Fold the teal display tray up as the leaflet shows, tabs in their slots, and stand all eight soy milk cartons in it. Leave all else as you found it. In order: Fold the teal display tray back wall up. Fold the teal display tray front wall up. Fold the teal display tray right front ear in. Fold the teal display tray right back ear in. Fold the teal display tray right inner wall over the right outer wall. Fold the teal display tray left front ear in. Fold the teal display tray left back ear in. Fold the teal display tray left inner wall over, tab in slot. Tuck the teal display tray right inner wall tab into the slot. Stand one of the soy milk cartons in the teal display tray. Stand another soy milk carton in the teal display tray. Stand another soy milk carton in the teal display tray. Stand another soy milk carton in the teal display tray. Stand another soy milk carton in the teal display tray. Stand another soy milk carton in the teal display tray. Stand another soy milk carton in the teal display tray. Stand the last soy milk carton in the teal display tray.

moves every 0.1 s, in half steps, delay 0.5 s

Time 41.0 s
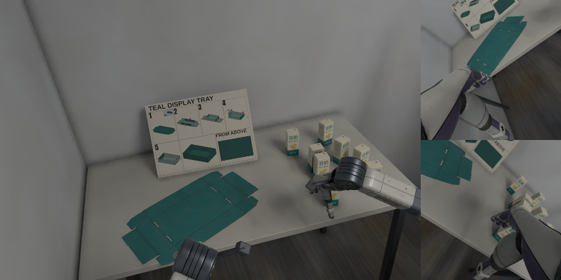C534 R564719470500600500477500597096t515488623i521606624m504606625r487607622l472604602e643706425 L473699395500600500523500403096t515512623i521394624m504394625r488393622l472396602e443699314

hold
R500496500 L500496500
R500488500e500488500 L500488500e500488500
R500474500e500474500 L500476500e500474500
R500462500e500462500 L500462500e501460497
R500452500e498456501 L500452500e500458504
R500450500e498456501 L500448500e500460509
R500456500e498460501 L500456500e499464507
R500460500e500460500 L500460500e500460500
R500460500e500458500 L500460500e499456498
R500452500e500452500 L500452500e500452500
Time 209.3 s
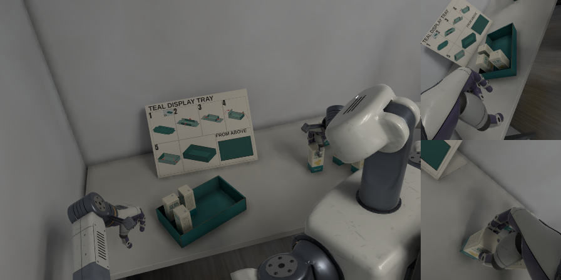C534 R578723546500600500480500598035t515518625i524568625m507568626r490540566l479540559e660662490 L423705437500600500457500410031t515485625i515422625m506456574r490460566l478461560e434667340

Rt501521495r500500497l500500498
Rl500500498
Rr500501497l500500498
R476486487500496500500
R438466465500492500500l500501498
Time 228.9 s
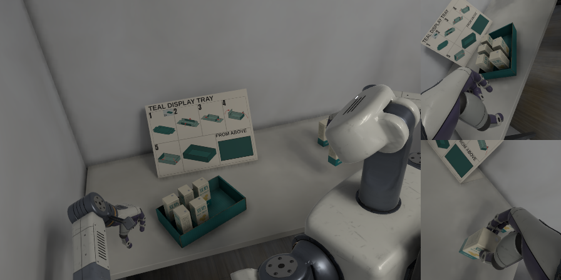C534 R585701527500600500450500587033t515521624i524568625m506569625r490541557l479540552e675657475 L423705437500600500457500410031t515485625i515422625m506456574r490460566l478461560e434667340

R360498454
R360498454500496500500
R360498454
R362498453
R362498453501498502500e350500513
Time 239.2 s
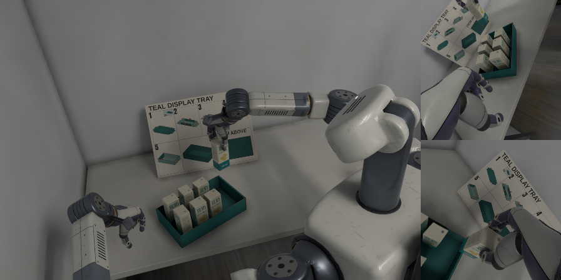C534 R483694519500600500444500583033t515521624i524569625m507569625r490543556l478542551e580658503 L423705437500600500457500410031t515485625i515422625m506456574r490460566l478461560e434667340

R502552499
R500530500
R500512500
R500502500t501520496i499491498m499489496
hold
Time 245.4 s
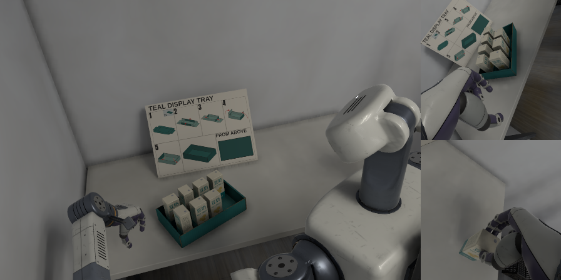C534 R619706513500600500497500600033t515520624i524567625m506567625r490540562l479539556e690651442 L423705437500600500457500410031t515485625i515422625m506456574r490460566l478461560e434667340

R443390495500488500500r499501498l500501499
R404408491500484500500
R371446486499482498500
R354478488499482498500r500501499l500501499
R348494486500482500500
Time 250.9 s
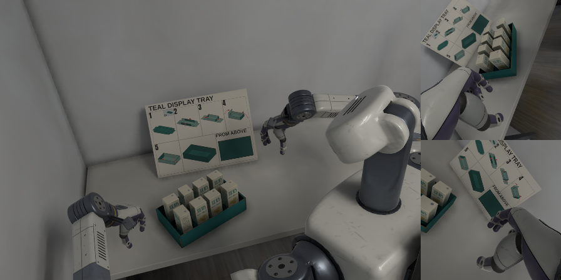C534 R534692514500600500444500583061t515509624i523584625m506585625r490540566l478539559e628664505 L423705437500600500457500410031t515485625i515422625m506456574r490460566l478461560e434667340

hold
hold
hold
hold
hold
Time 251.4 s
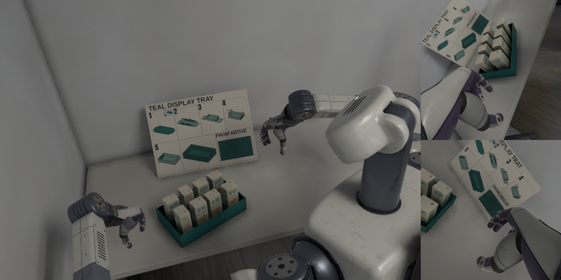C534 R534692514500600500444500583061t515509624i523584625m506585625r490540566l478539559e628664505 L423705437500600500457500410031t515485625i515422625m506456574r490460566l478461560e434667340

done
